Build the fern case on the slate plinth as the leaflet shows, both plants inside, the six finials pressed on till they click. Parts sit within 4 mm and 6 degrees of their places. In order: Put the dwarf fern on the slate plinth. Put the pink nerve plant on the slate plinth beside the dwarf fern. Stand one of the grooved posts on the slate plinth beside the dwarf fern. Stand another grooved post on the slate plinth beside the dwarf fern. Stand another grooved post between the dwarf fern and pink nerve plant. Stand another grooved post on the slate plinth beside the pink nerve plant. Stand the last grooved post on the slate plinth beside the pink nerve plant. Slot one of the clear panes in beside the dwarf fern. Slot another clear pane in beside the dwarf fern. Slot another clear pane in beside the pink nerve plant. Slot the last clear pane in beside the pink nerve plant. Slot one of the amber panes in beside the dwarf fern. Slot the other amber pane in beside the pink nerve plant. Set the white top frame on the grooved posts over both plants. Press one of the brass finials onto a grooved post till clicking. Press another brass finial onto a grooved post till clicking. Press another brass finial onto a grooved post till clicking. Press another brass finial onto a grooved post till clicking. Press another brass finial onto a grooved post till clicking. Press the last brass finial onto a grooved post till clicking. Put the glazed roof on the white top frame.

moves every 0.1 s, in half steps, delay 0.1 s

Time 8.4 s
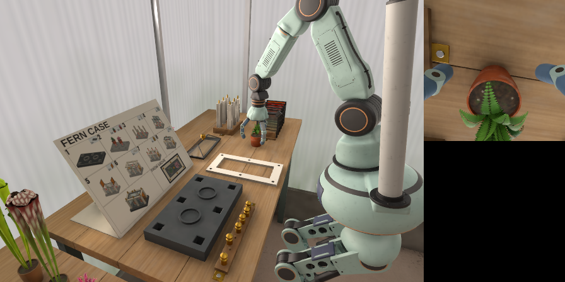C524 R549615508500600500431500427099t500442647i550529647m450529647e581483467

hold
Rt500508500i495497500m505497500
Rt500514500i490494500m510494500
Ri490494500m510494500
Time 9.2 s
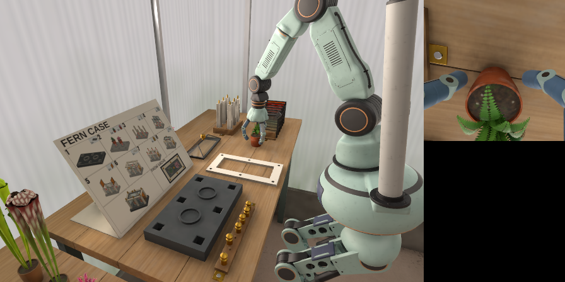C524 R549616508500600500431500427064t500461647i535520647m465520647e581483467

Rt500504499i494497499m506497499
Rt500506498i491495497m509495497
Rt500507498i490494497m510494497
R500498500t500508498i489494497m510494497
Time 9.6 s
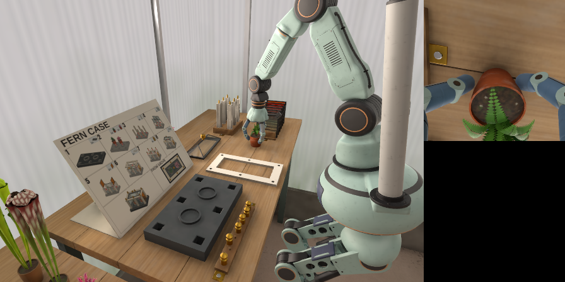C524 R549616508500600500431500427051t500468646i530517646m470517646e581483467

R500488500t500506499
R500476500m510495497
R500472500
R500472500
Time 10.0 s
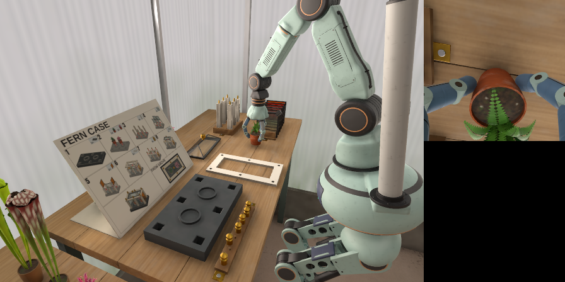C524 R549612508500600500431500427050t500470646i530517646m471517646e582482465

R500482500
hold
hold
R498482498
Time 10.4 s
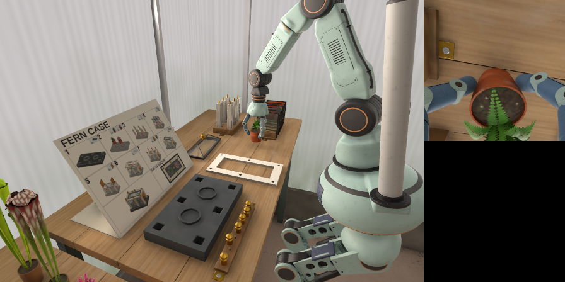C524 R549609508500600500431500427050t500470646i530517646m471517646e584480463

R495464490
R481454464
R467456437t500504499i489494497m511496497
R457470416
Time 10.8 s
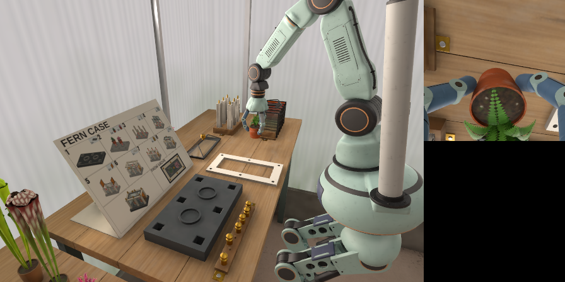C524 R546602502500600500431500427050t500470646i530517646m471517646e587478459

R452486409498502502500
R448494405
R448494403
R450494405
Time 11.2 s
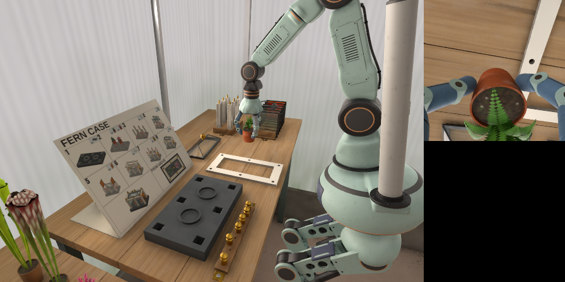C524 R536598482500600500431500428050t500470646i530517647m471517646e590475451

R450492405496500502500
R450494407
R450494407
R448494405
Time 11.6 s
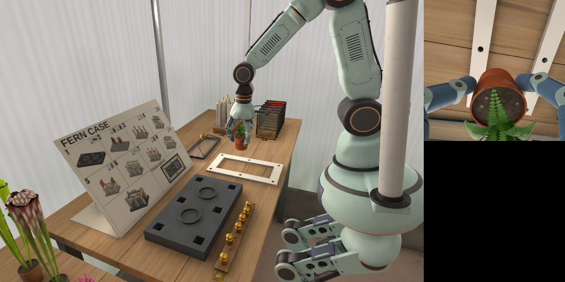C524 R524597459500600499431499428050t500470646i530517647m471517646e588476447

R448494403i488495496
R450494405496500502500
R450494405
R448492405
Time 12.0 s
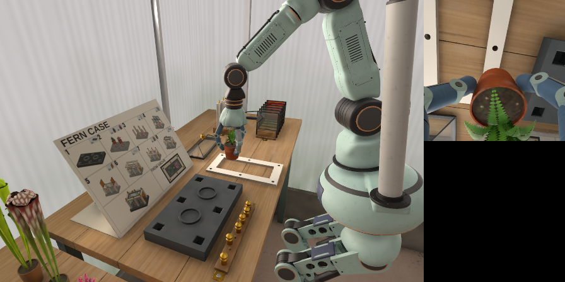C524 R515595441500600499431499428050t500470646i530518646m471517646e583477445

R448494405
R450494407498500502500
R450494405
R450494405
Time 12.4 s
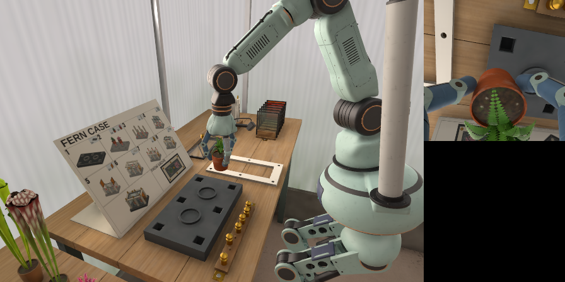C524 R503594417499600498431498428050t500470646i529518646m471517646e573482437

R450492407496500502500
R450492407
R452494407
R452496405
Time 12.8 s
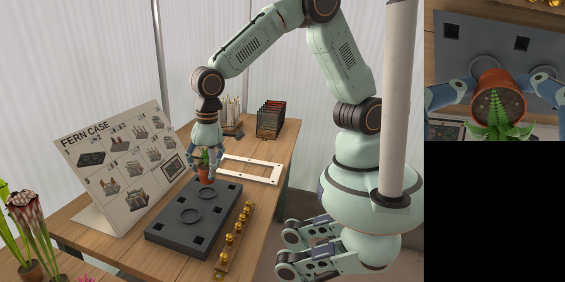C524 R494592399499600497431497428050t500470646i529518646m471517646e566486431

R453502412
R464528431498500502500t500503500m512496497
R474554452
R486556477
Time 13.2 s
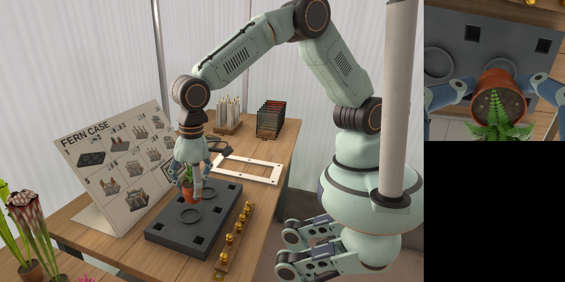C524 R485596381499600497430497428050t500469646i529518646m471517646e556495421

R495542494
R500522502
hold
hold
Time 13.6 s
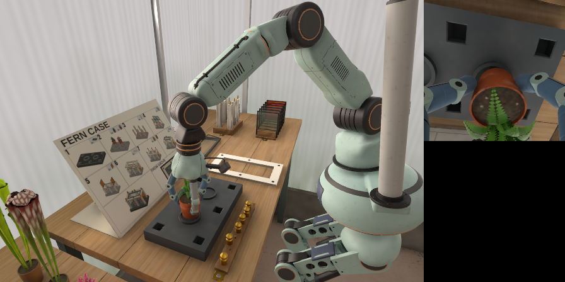C524 R484604380498600496431496428050t500469646i530518646m471517646e552500418

hold
R498502504500498500500
R495508506
R495512506502498500500
R498512504
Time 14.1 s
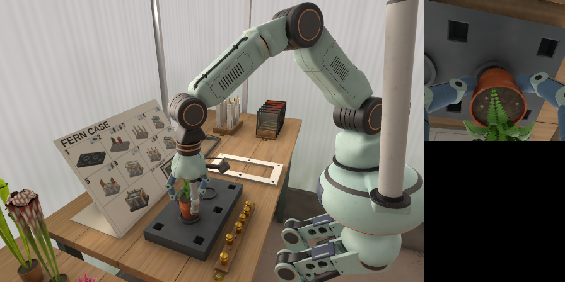C524 R483605380498600496431496428050t500469646i530518646m471517646e552500419

R500512502
R500512502t500503499i491496497m509497497
R500508500t500501499i497499499m503499499
Rt500499500i501500500m499501500
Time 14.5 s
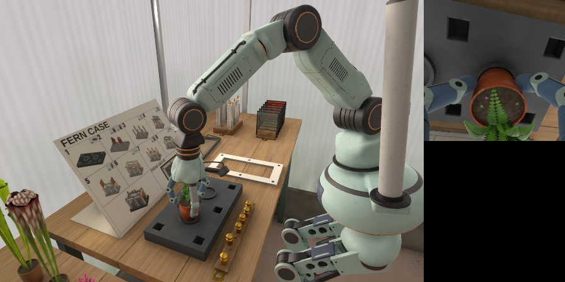C524 R483607381498600497432497427050t500469646i530518646m471517646e551501418

Rt500496500i503502500m497502500
Rt500495500i504502500m496502500
Rt500481500i515508500m486508500
Rt500476501i518510500m481510500
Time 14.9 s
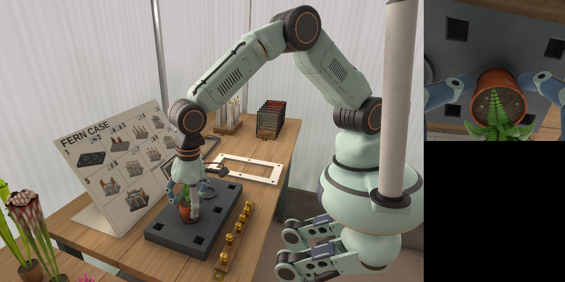C524 R483608381498600497432497427064t500461646i536521647m465521647e551501418

hold
Rm491505500
Rm497502500
hold
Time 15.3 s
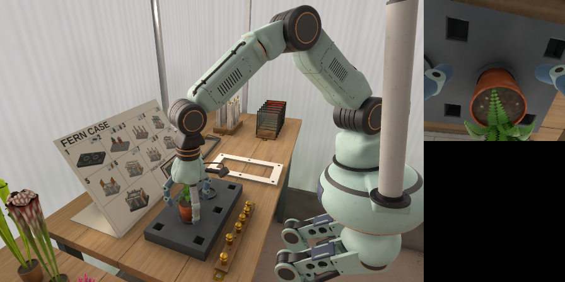C524 R483608381498600497432497427100t500442647i550529647m450529647e551501418

hold
R500488500
R500472500
R500452500
R500436500
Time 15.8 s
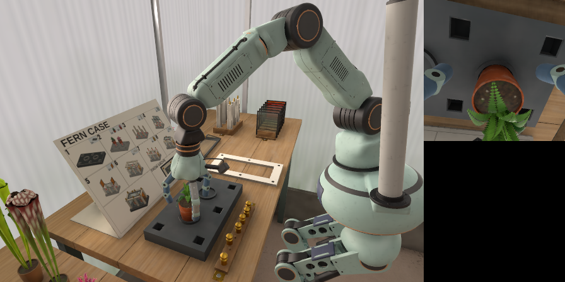C524 R483602381498600497432497427100t500442647i550529647m450529647e552499419

R500428500
R500428500
R500446500
R500466500
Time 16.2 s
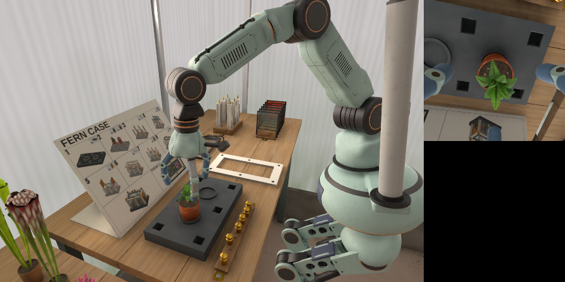C524 R483588381498600497432496427100t500442647i550529647m450529647e556495420

R500482500
hold
hold
hold
hold
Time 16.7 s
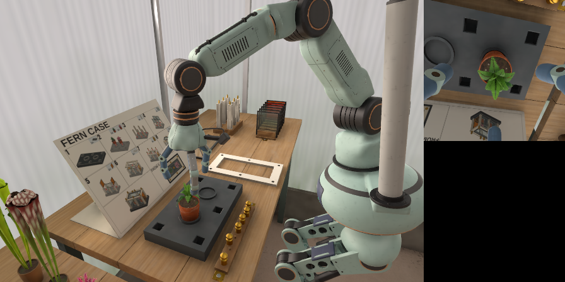C524 R483585381498600497432497427100t500442647i550529647m450529647e557494421

R500498500
R500490500e498492500
R498474500e500476498
R498460500e500462498
R498450502e502456500
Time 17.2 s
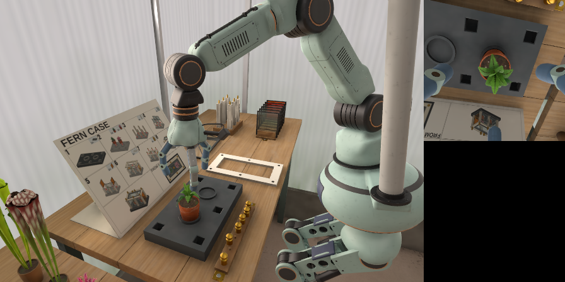C524 R483581381498600497432497427100t500442647i550529647m450529647e557492421

R500452502e502458500
R500454500e500458500
R500460500e498458498
R500468500e496458498
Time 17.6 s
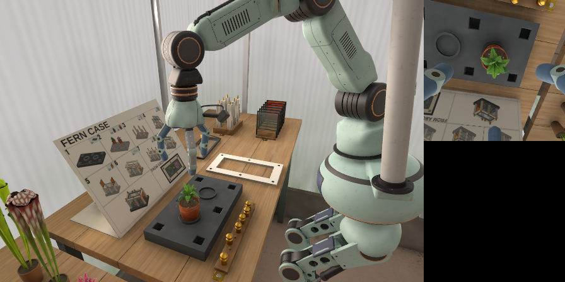C524 R483570381498600497432497427100t500442647i550529647m450529647e558482421

R502482498e494466497
R502496498
hold
hold
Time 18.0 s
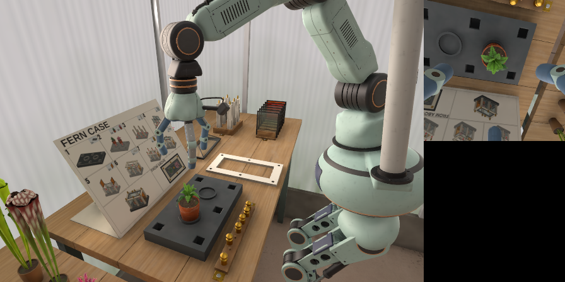C524 R483568381498600497432497427100t500442647i550529647m450529647e557475420

hold
hold
R498480502
R497458506
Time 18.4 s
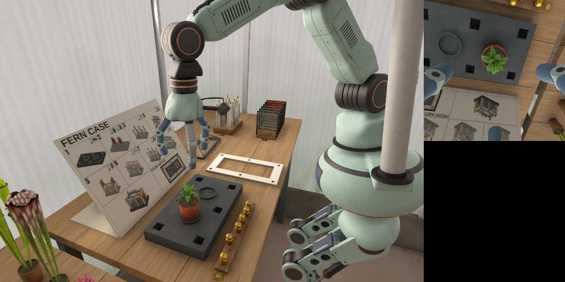C524 R483567381498600497432497427100t500442647i550529647m450529647e557476420

R494436522
R490426543502502500500
R482440571502504500500
R476464590502504502500
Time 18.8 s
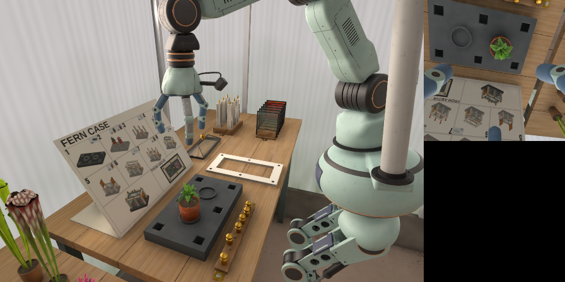C524 R480552390498600498431497428100t500442647i550529647m450529647e560472425

R473486600502504502500
R475500602502504502500
R473504606502504502500
R473504604504504502500
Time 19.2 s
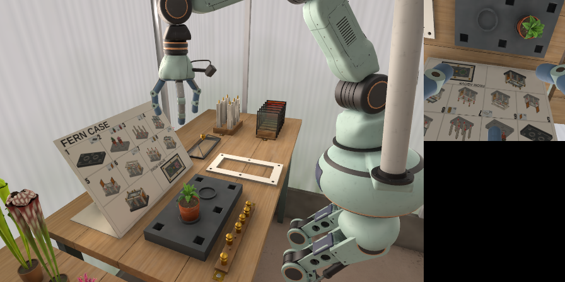C524 R475550410496600498429496430100t500442647i550529647m450529647e560471431

R473504604504504502500
R473504602502504502500
R473504604502504502500
R473504604504504502500
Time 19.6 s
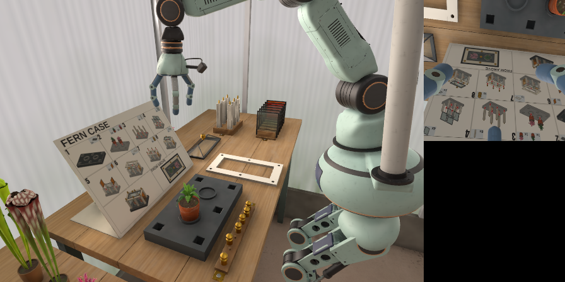C524 R469551433495600499427496432100t500442647i550529647m450529647e558473439

R473502602504504502500
R473504604504504502500
R475504602504504504500
R475504604502504504500
